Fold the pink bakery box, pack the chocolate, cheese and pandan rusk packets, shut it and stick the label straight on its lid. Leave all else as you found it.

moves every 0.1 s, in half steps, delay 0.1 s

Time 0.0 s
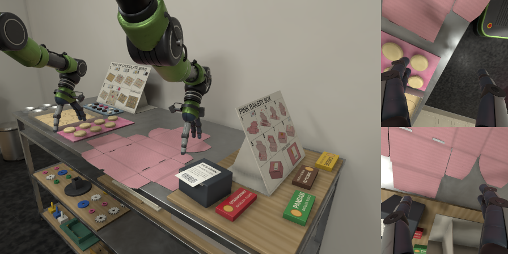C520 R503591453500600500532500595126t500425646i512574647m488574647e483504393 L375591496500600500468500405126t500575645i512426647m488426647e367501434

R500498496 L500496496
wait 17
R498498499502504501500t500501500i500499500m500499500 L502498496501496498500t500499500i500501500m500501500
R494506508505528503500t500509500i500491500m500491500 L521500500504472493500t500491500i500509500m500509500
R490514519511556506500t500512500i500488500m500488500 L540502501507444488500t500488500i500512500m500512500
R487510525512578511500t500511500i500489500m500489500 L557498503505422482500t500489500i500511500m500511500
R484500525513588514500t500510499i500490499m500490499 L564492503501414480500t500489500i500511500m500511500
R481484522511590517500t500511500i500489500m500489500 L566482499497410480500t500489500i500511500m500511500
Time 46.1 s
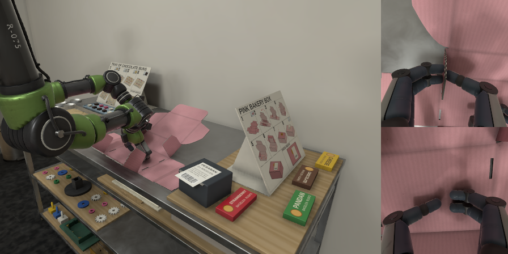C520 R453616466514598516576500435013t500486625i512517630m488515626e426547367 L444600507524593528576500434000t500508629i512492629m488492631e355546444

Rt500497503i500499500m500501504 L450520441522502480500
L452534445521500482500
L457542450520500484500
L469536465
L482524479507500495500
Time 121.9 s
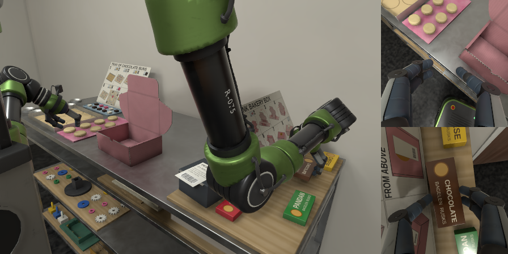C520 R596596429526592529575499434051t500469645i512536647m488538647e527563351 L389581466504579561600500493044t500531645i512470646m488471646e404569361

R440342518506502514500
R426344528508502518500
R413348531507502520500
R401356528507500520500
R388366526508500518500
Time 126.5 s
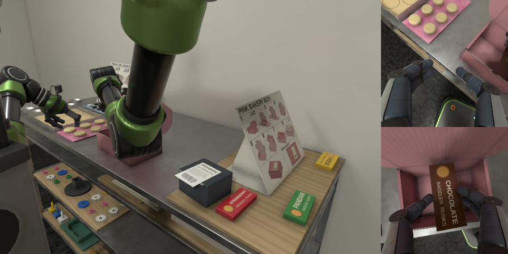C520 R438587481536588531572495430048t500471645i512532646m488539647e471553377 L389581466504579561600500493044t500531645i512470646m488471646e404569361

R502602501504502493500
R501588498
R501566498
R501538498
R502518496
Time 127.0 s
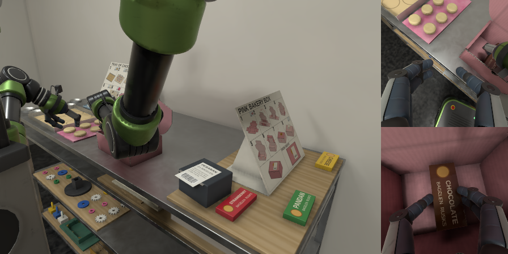C520 R438606482542585532569492428048t500471645i512532646m488539647e470552377 L389581466504579561600500493044t500531645i512470646m488471646e404569361

hold
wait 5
R500498496
hold
hold
hold
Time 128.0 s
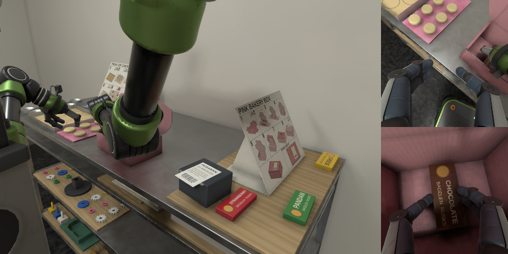C520 R438608482542585532570493429048t500471645i512532646m488539647e470553377 L389581466505579561600500493044t500531645i512470646m488471646e404569361

Rt500507499i500494499m500493499
Rt500502500i500498500m500498500
Rt500499500i500501500m500501500
Rt500498500i500503500m500502500
Rt500497500i500504500m500503500
Rt500496500i500505500m500504500
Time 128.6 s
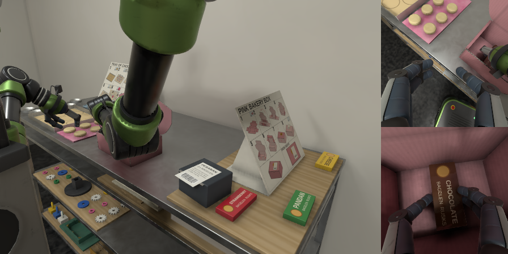C520 R438609482542585532570492429052t500468645i512533646m488541647e470553376 L389581466505579561600500493044t500531645i512470646m488471646e404569361

Rt500488500i500509500m500508500
Rm500504500
Rm500500499
Rm500496500
Rm500497500
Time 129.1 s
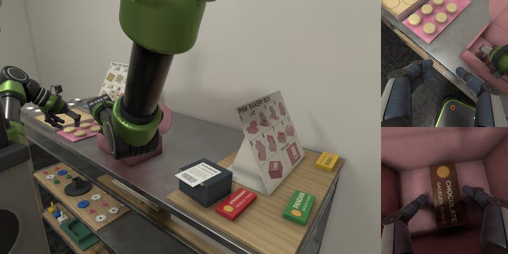C520 R438608482542585532570492429070t500456645i512542646m488545646e470553376 L389581466505579561600500493044t500531645i512470646m488471646e404569361

hold
hold
R501450498t500498500i500502500m500502500 L466498516
R499402497499500502500 L430498533
R495364493t500498500 L401498549
R493356483 L396498551
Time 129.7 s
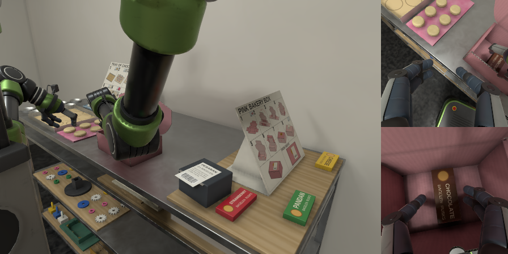C520 R438600482542585532570493429072t500455645i512544646m488545647e471553376 L382581469505579561600499493044t500531645i512470646m488471646e402569365

R515360467 L424498536
R548370453501498498500
R589384444502496496500 L487496502
R621396440502494496500
R638404442504496497500
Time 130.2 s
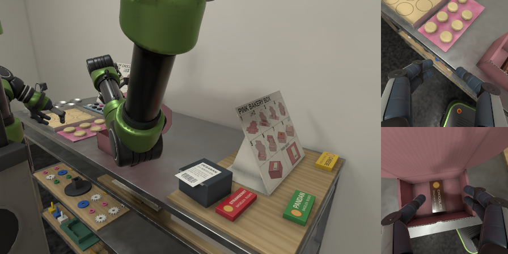C520 R446573475541585534571493430073t500454645i512544646m488545647e473555374 L370581475505579561600499493044t500531645i512470646m488471646e396570377

R645408446504496497500
R646412451504498497500
R648414452504498497500
R652418457505500496500
R656420459506500497500
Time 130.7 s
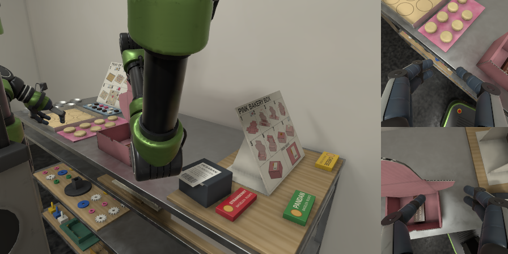C520 R475555465541583538573495432073t500454645i512544646m488545647e484561368 L370581475505579561600499493044t500531645i512470646m488471646e395570377

R660426463506500497500
R661430466505502498500
R664438470506502497500
R666444473508502498500
R670454475508504498500
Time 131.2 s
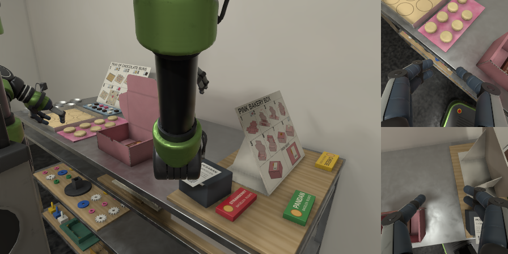C520 R507540459542581541573497432073t500454645i512544646m488545647e496562369 L370581475505579561600499493044t500531645i512470646m488471646e395570377

R672462479
R674474480505504498500
R674486484505504498500
R675500487506504497500
R674514489505504496500
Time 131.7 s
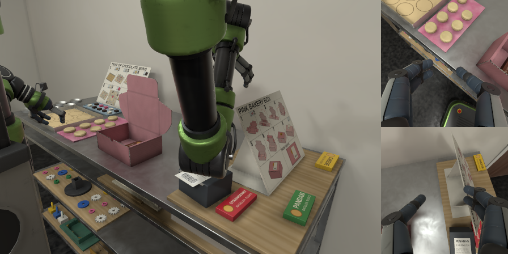C520 R543534455543579544571500430073t500454645i512544646m488545647e511560370 L370581475505579561600499493044t500531645i512470646m488471646e395570377

R673530491
R669542493502504496500
R664558495
R659570495499504497500
R652582495497502496500
